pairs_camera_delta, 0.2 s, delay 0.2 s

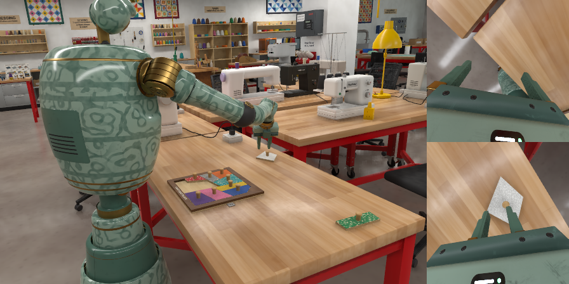R 238 19 1546, 2 79 61, 100 -4 2, 36. L -420 -78 1739, 5 95 30, 86 11 -50, 110. Base. Camera 547, -5 -95 -29

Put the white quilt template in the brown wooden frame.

R: position x=+18 y=-4 z=+11 rotation rx=+3.1 ry=+3.1 rz=-0.3 | L: position x=+0 y=+0 z=+0 | base forward=+0 left=+0 turn_left=+0.0
